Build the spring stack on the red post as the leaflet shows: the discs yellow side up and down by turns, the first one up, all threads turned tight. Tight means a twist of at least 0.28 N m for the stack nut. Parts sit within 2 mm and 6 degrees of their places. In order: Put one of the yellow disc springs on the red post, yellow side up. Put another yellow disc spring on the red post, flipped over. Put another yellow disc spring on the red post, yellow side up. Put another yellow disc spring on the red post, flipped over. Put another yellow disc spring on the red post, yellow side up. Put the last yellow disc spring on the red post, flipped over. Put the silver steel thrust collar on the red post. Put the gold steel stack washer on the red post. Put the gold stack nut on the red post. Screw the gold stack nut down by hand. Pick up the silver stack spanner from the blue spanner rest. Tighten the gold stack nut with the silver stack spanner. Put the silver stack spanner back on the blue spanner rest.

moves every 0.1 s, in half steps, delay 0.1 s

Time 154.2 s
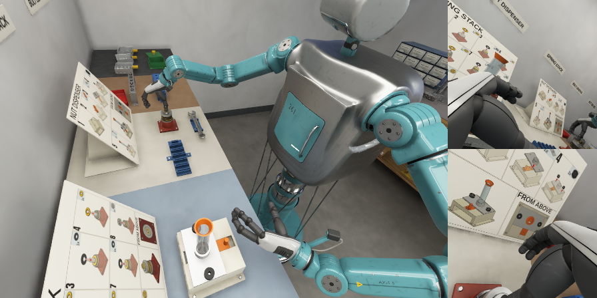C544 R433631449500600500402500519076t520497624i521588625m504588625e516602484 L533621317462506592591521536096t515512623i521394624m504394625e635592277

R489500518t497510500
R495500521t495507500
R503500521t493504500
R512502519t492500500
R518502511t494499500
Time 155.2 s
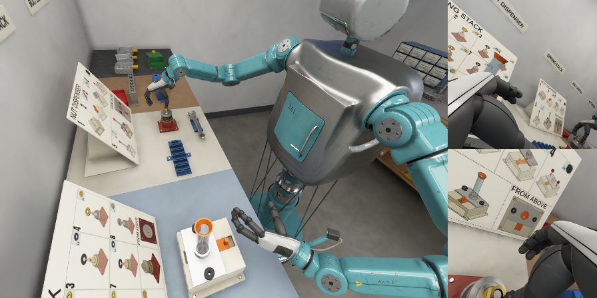C544 R435631454500600500402500520063t510510624i521588625m504588625e518602488 L533621317462506592591521536096t515512623i521394624m504394625e635592277

R498500475t506492500
R490500475t509495500
R482500481t511500500
R478498490t513504501
R475498502t511509501
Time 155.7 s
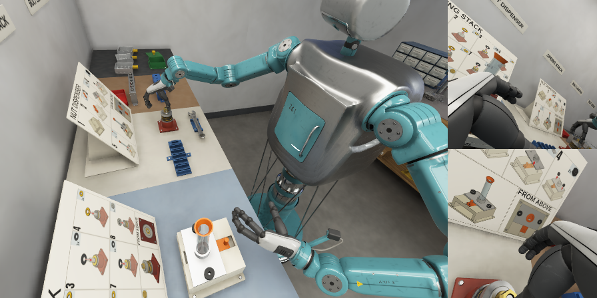C544 R435632449501600500402501519078t514495623i521588625m504588625e517603485 L533621317462506592591521536096t515512623i521394624m504394625e635592277

R476500513t504510500
R487500517t499510500
R495500519t497507500
R503500521t495504500
R509502521t493502501
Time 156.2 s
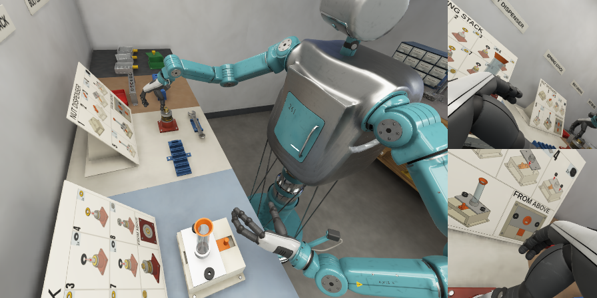C544 R431632452500600500402500520065t525508624i521588625m504588625e516602484 L533621317462506592591521536096t515512623i521394624m504394625e635592277

R517502513t491499501
R522502503t490496500
R521502497t491493500
R519502488t495490500
R513502481t499489500
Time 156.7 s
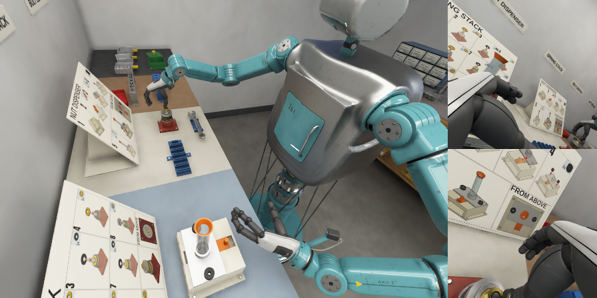C544 R435632454500600500402500520061t511512624i521588625m504588625e518602488 L533621317462506592591521536096t515512623i521394624m504394625e635592277

R506502477t502490500
R498502477t505492500
R489500477t508496500
R483500484t511500501
R478498490t512504501
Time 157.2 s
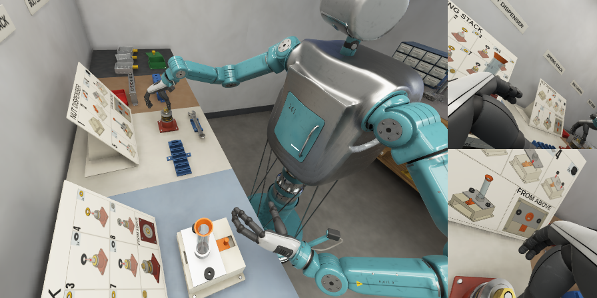C544 R435632450501600500402501519076t507497623i521588625m504588625e518603486 L533621317462506592591521536096t515512623i521394624m504394625e635592277

R473498500t512509501
R475500510t507512501
R485500519t500512500
R497500522t497509500
R505500522t495505500
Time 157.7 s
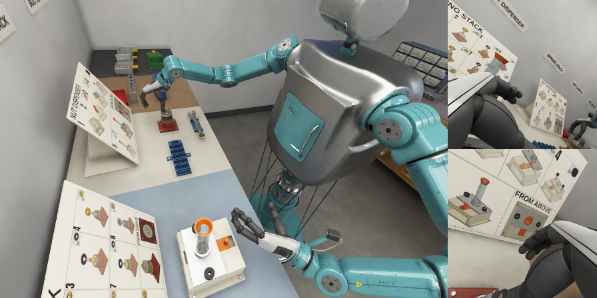C544 R431632451500600500402500520067t524506624i521588625m504588625e516602483 L533621317462506592591521536096t515512623i521394624m504394625e635592277

R510502519t493502500
R516502512t492498500
R520502503t492496500e512500519
R522502495t494493500
R519502488t496490500
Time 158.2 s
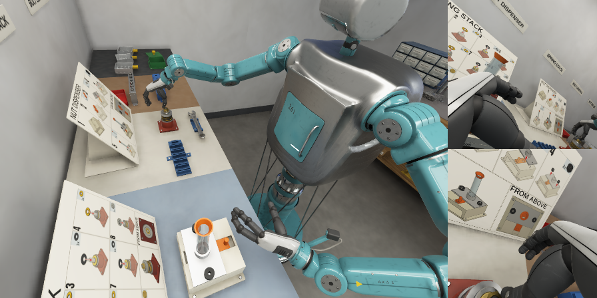C544 R434632454500600500402500520059t514514624i521588625m504588625e518602487 L533621317462506592591521536096t515512623i521394624m504394625e635592277

R513502481t499489500
R506502477t503490500
R498502475t506491500
R489500477t509495501
R482500483t511499501
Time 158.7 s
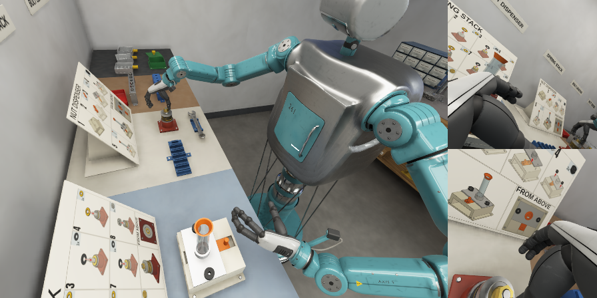C544 R436632451501600500402501519073t507500623i521588625m504588625e518603487 L533621317462506592591521536096t515512623i521394624m504394625e635592277

R478500490t512504501
R475500500t511509502
R479500511t505511501
R487498517t500511501
R495500521t497510500
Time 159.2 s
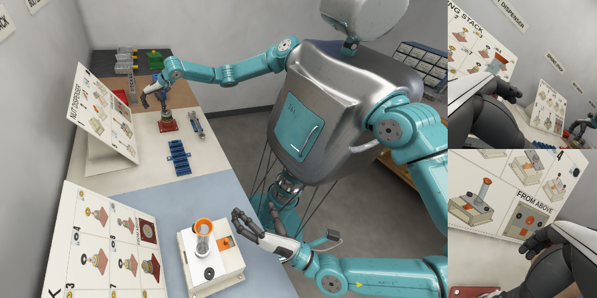C544 R431632450500600500402501520072t523501624i521588625m504588625e516602483 L533621317462506592591521536096t515512623i521394624m504394625e635592277

R503500521t495507500
R510502519t493503500
R509502513t491499500
Rt492496500
Rt494495500
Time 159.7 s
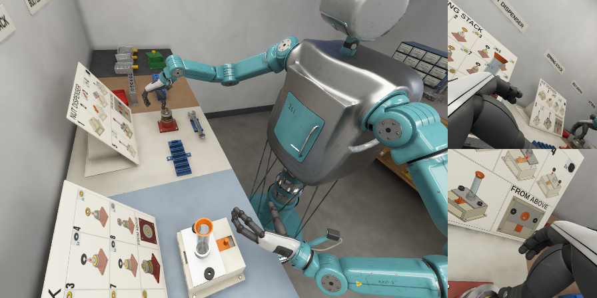C544 R432633454500600500402500520062t517511625i521588625m504588625e517602486 L533621317462506592591521536096t515512623i521394624m504394625e635592277

Rt496495499
Rt498494499
R504500499t500494499
R513498499t501494500
R517500496t503494500
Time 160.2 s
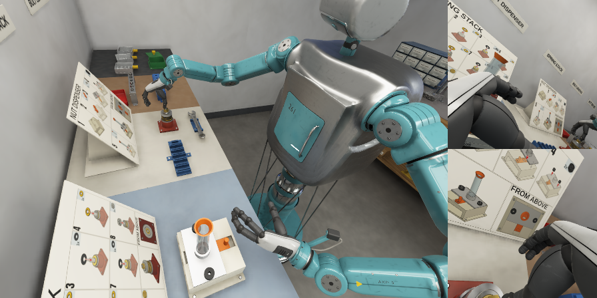C544 R433633454500600500402500520065t511508624i521588625m504588625e517602487 L533621317462506592591521536096t515512623i521394624m504394625e635592277

R518500492
R514500487t505497500
R509500480
R502500476t507498501
R494500476
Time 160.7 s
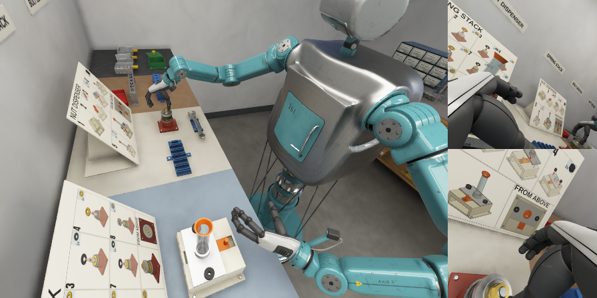C544 R436633452500600500402500519071t510502623i521588625m504588625e519603488 L533621317462506592591521536096t515512623i521394624m504394625e635592277

R486500482t509503501
R480500489t507507501
R478498497t505509501
R478498505t501510501
R482500514t498509501
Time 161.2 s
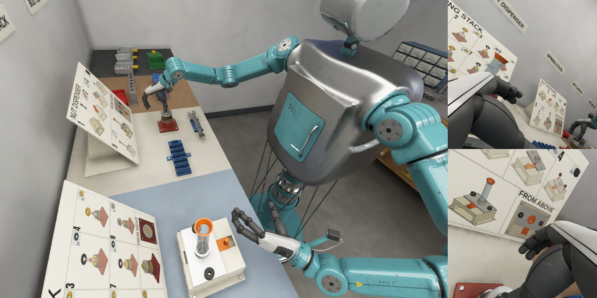C544 R433633449501600500402501519072t521501624i521588625m504588625e516603484 L533621317462506592591521536096t515512623i521394624m504394625e635592277

R489500518t496508500
R497500520t494505500
R505500522t492503500
R510500519t492500499
R516500510t495498499
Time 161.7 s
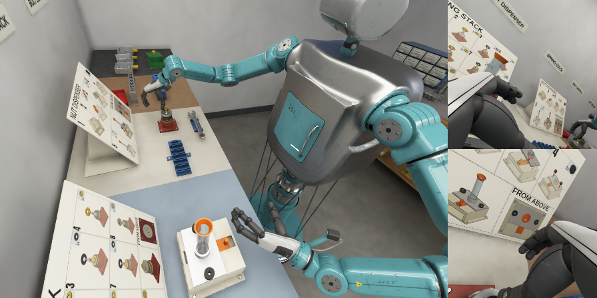C544 R432633453500600500402500520062t516511625i521588625m504588625e516602485 L533621317462506592591521536096t515512623i521394624m504394625e635592277

R516500504t497496499
R510502502t498493500
Rt499491500
Rt501491500
Rt502492500
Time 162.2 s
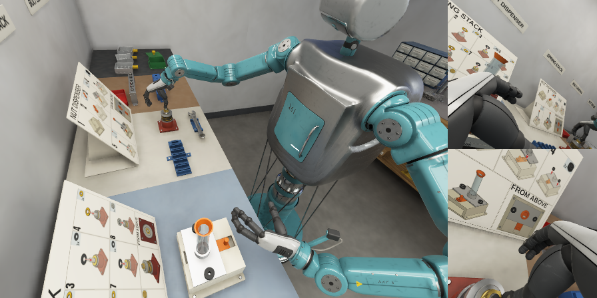C544 R434633455500600500402500520064t511509624i521588625m504588625e518602487 L533621317462506592591521536096t515512623i521394624m504394625e635592277

Rt503492500
Rt504493500
Rt505494500
R501498496t504500500i500497500m500497500
R501484496t503508500i500492500m500492500
R503470495t503512500i500488500m500488500
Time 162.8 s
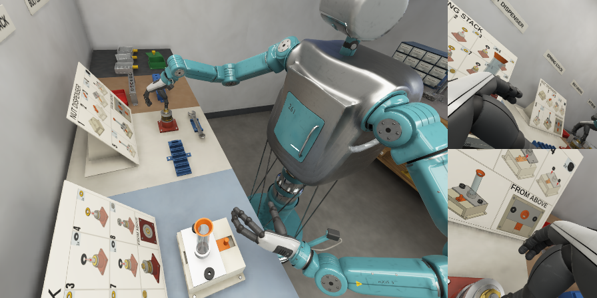C544 R434632455500600500402500519065t512507624i521587625m504587625e518602488 L533621317462506592591521536096t515512623i521394624m504394625e635592277

R511460497500496500500t503512500i500488500m500488500
R527462500500490500500t501502500i500498500m500499500
R557478502500480500500t501513498i500492499m500496499
R586496501500472500500t500502500i500497500m500497500e554496573
R605508501500466500500t500503500
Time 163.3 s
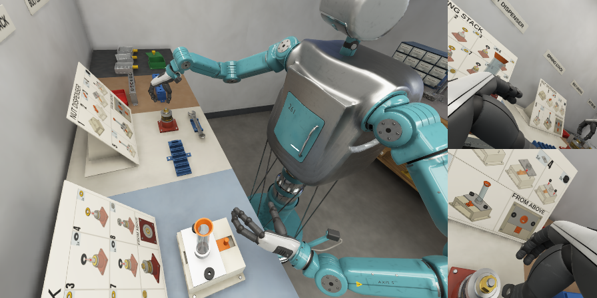C544 R442625454500600500400500510038t515521624i521573625m504576625e520601492 L533621317462506592591521536096t515512623i521394624m504394625e635592277

R607510502500464500500t500506499i500494499m500497500
R607510502499462498500t501519496i500487497m500494499
R607512500499462498500t500501500i500499500m500499500
R599526500500466498500t500493501i500506501
R585544498500470498500m500503501
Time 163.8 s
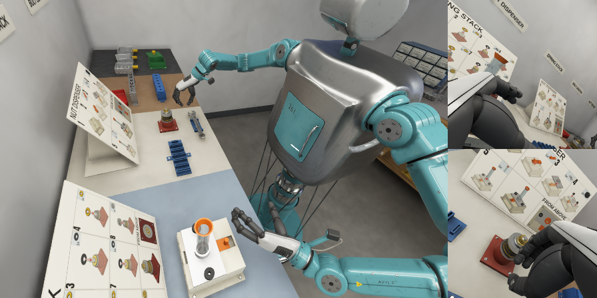C544 R469628455499600500403499478022t516530623i521566624m504570625e538595513 L533621317462506592591521536096t515512623i521394624m504394625e635592277

R558562500499480498500t500494501
R531572501498490500500
R512566501500496500500
R504552499
R500528500
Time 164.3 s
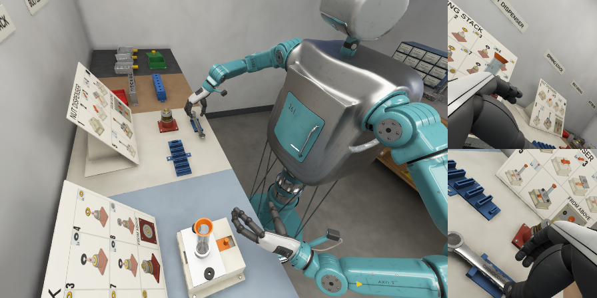C544 R480643455500600500406500465036t515521624i521572625m504572625e551595519 L533621317462506592591521536096t515512623i521394624m504394625e635592277

hold
hold
hold
R497504505
R495508511500498500500
R496516509
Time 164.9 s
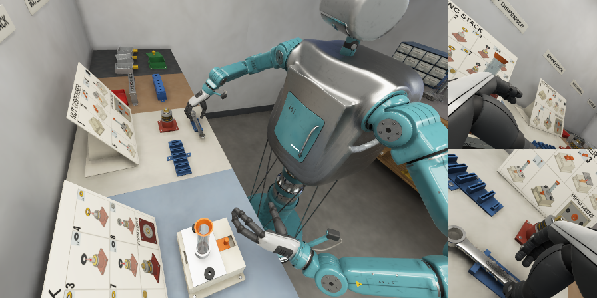C544 R480646455500600500406500465036t515521624i521572625m504572625e552597518 L533621317462506592591521536096t515512623i521394624m504394625e635592277

R499522504
R500526500
R502526500
R500524500
R500518500
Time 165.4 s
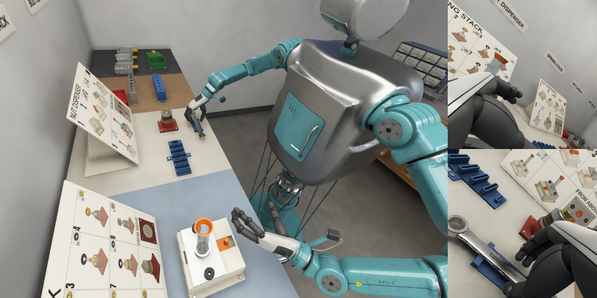C544 R480652456500600500407500464036t515521624i521572625m504572625e553598517 L533621317462506592591521536096t515512623i521394624m504394625e635592277

R500512500
R500508500
hold
R500502500
hold
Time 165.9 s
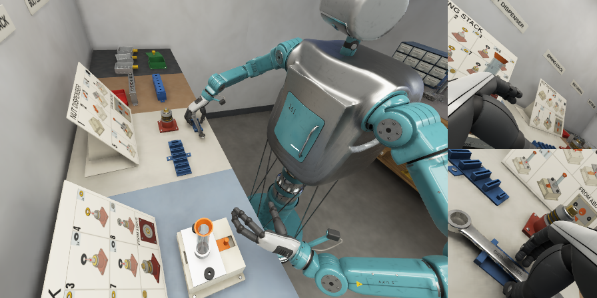C544 R479654456500600500407500464036t515521624i521572625m504572625e554600517 L533621317462506592591521536096t515512623i521394624m504394625e635592277

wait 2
Rt500505500i500495500m500494500
Rt500511500i500490500m500489500
Rt500511500i500489500m500489500
Rt500502500i500499500m500499500
Rt500506498i500497499m500499499
Rt501512496i499494498m500497498
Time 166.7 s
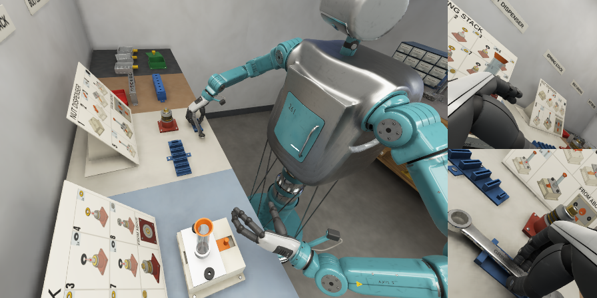C544 R480654456500600500407500464019t515529624i521564625m504564626e554600517 L533621317462506592591521536096t515512623i521394624m504394625e635592277

Rt501516495i499489497m500494498
Rm500494498
R500496500
R500492500
R500486500
R500484500
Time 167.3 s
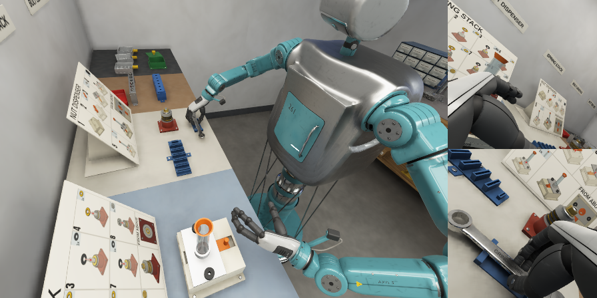C544 R479654456500600500407500464015t515532623i520562625m504562625e554600517 L533621317462506592591521536096t515512623i521394624m504394625e635592277

R500488500
R500492500
hold
hold
hold
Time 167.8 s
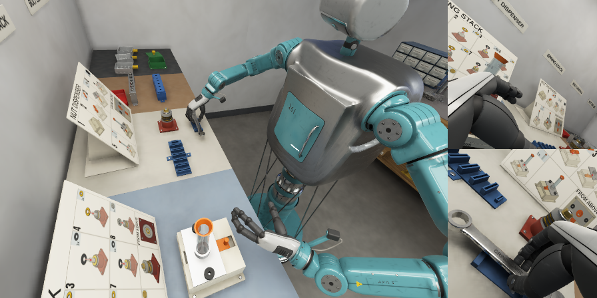C544 R480651456500600500407500464015t515532623i520562625m504562625e553599517 L533621317462506592591521536096t515512623i521394624m504394625e635592277

R500480500500486500500
R500460500498470500500
R498450500498462500500
R500454502498460500500
R500460502498460500500e482438516
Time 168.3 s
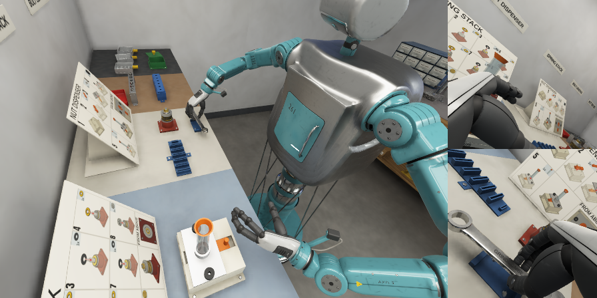C544 R479645456500600499414500449015t515532623i520562625m504562625e550589521 L533621317462506592591521536096t515512623i521394624m504394625e635592277

R500466502498462500500e485450511
R500470502498462501500e483458504
R499474504498460500500e486464505
R499478504498460500500
R499482504498460500500
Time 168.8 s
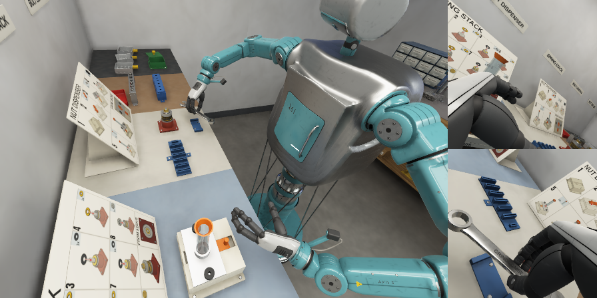C544 R479637457501600498437499423015t515532623i520562625m504562625e546576524 L533621317462506592591521536096t515512623i521394624m504394625e635592277

R500486502500460500500
R499486504500460500500
R499488504498462501500
R499490504498460501500
R499492504498460500500
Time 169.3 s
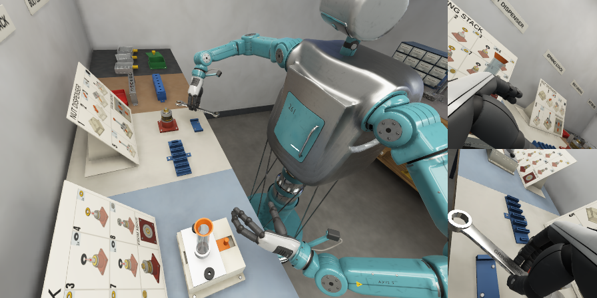C544 R479633458501600497467498406015t515532623i520562625m504562625e542575523 L533621317462506592591521536096t515512623i521394624m504394625e635592277

R500492502500460500500
R500492502500460500500
R497492503500462500500
R493496502498464500500
R488500499498466500500
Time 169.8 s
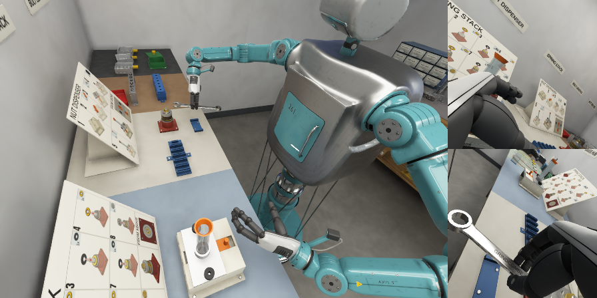C544 R479631459502600496502496400015t515532623i520562625m504562625e536585517 L533621317462506592591521536096t515512623i521394624m504394625e635592277

R484504496500478500500
R483506494500490500500
R489504495
hold
R500500500502502500500
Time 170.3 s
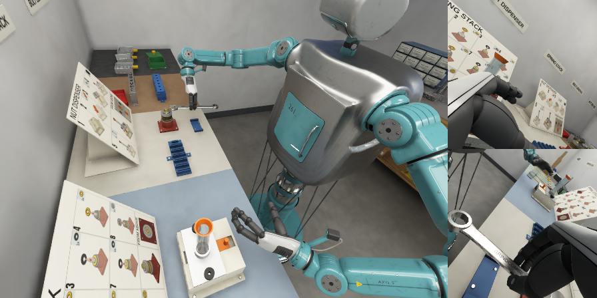C544 R475632458503600495519495402015t515532623i520562625m504562625e530590510 L533621317462506592591521536096t515512623i521394624m504394625e635592277

hold
hold
R495502497
R489504493498502501500
R484504490
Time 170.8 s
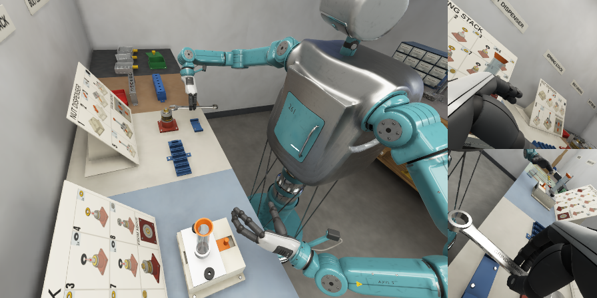C544 R475632457503600496519496402015t515532623i520562625m504562625e530590510 L533621317462506592591521536096t515512623i521394624m504394625e635592277

R482502491
R482500491
R480498491
R480498491
R482498489500504500500
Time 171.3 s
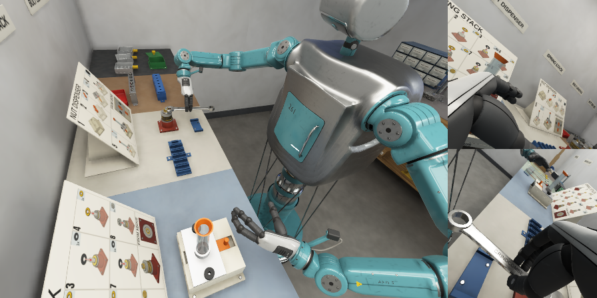C544 R470633455502600495518495402015t515532623i520562625m504562625e526592506 L533621317462506592591521536096t515512623i521394624m504394625e635592277

R490500481500516500500
R499500473500532500500
R502498467500540502500
R501498463500540502500
R499498463498540500500
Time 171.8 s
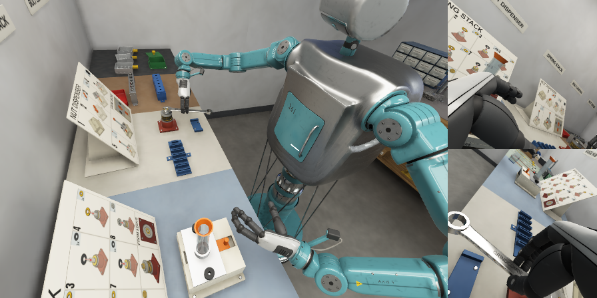C544 R468633450501600495499495400015t515531624i520561625m504562625e528593506 L533621317462506592591521536096t515512623i521394624m504394625e635592277

R495498464498542500500
R492498465500542502500
R490498465500540502500
R488498466498540500500
R485500468498540500500
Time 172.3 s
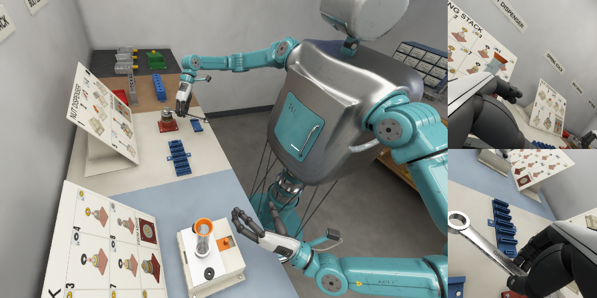C544 R467633442499600495464495407015t515531624i520561625m504562625e531594508 L533621317462506592591521536096t515512623i521394624m504394625e635592277

R483500469500542502500
R479498468500542502500
R477498469500540502500
R474498471500540500500
R474498473500542500500
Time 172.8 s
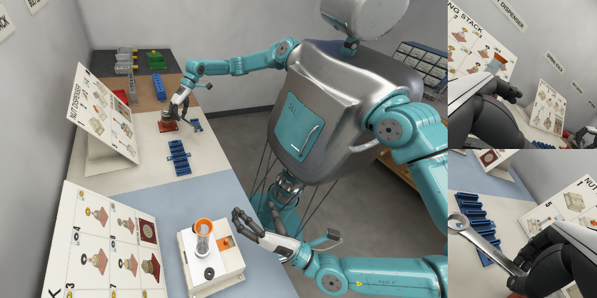C544 R463633434498600496434495425015t515531624i520560625m504561625e529598505 L533621317462506592591521536096t515512623i521394624m504394625e635592277

R473498475500540502500
R474498479500536502500
R475498484500530502500
R480498489500522502500
R487498493500514500500i500494498m500498499
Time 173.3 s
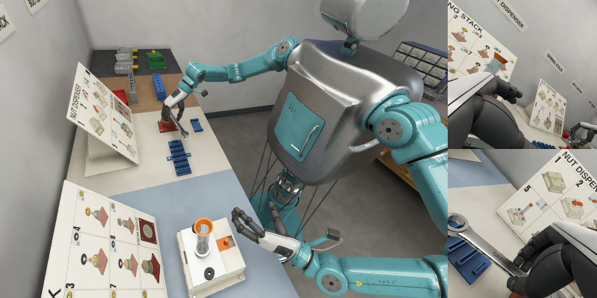C544 R457633429496600497413495451015t514530624i520560624m504561625e526603496 L533621317462506592591521536096t515512623i521394624m504394625e635592277

R493498496
hold
R495498497500500502500
Rt502517495
hold
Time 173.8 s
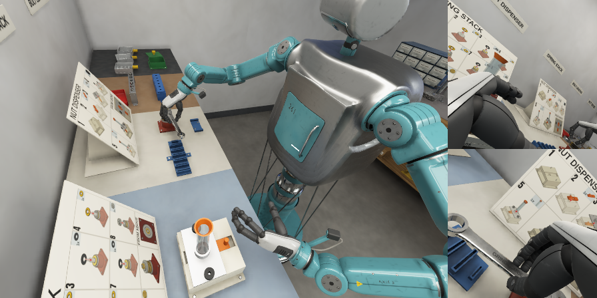C544 R456633428496600497410495456015t514530624i521560624m504561625e525604495 L533621317462506592591521536096t515512623i521394624m504394625e635592277

R500500500500494500500
R505500503500486500500
R513500499500484500500
R522498487t502516495m500497499
R529498476i500492497m500496499
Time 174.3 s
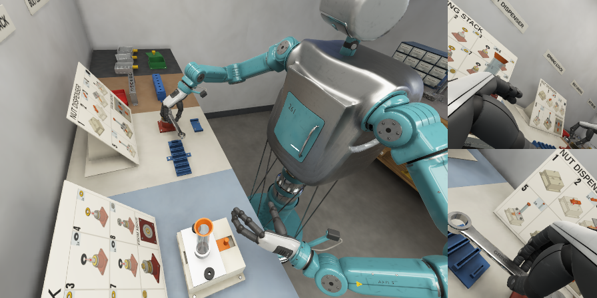C544 R457633429496600496413495450015t514532624i521562625m504562625e526603496 L533621317462506592591521536096t515512623i521394624m504394625e635592277

R529498474t502514496i500491497
R529492474
R531476475
R535474500500502500500
R538492545500508500500
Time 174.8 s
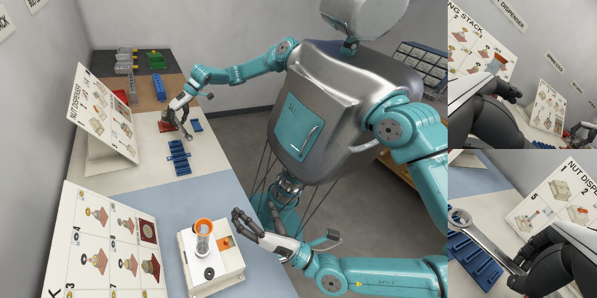C544 R465631422496600496414495449015t515532624i521562625m504563625e526605495 L533621317462506592591521536096t515512623i521394624m504394625e635592277

R539512584500512498500
R538522602500514498500
R537524602502514499500
R536522596502514499500e558410582
R531524584500512498500e544392571
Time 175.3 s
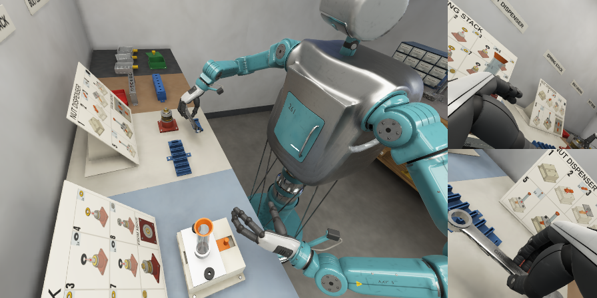C544 R474633441497600497409496458015t515532624i521562625m504563625e539596513 L533621317462506592591521536096t515512623i521394624m504394625e635592277

R523538564500508498500e533430541
R517554541500506498500e527484515
R509564523502504499500
R504564509
R502550500
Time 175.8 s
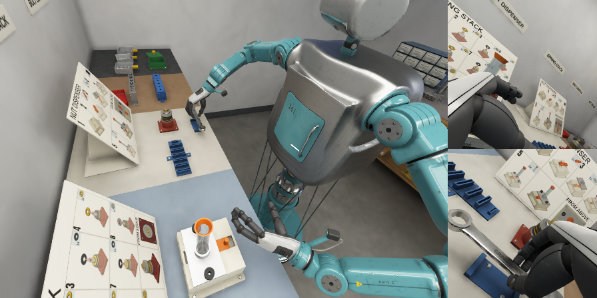C544 R480644456497600498407497464015t515532624i521562625m504563625e548584523 L533621317462506592591521536096t515512623i521394624m504394625e635592277

R500534498
R500522500
R500516500
R500510500
hold
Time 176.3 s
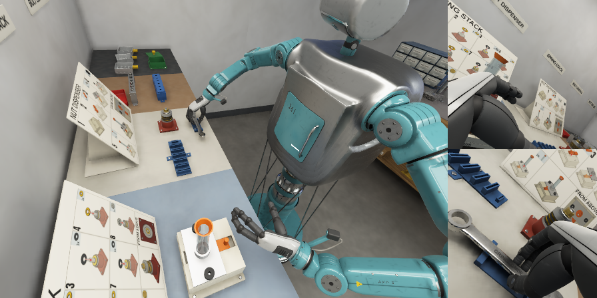C544 R480654456498600498407497464015t515532624i521562625m504563625e550591520 L533621317462506592591521536096t515512623i521394624m504394625e635592277

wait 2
Rt501506498i500496499m500498499
Rt500499500i500501500m500501500
hold
Rt500499500i500502500m500502500
Rt500498500i500502500m500502500
Rt500497500i500503500m500503500
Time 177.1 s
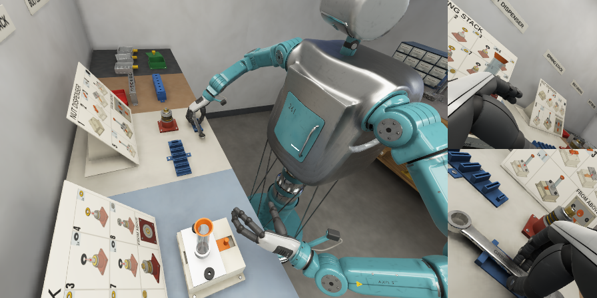C544 R480654456497600498407497464019t515530624i521564625m504564626e550591520 L533621317462506592591521536096t515512623i521394624m504394625e635592277

Rt500491500i500509500m500509500
Rt500488500i500511500m500511500
hold
hold
hold
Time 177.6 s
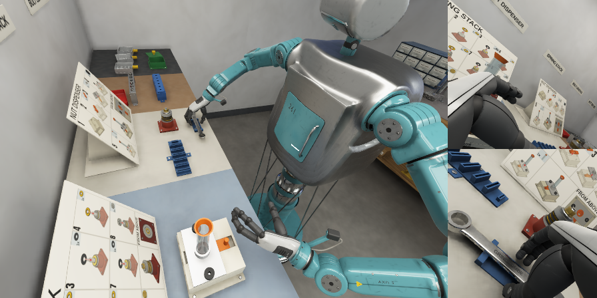C544 R480654456497600498407497464042t515518624i521576625m504576626e550591520 L533621317462506592591521536096t515512623i521394624m504394625e635592277

Ri500501500
R500488500
R500466500
R499444506500500502500
R498426510497500505500
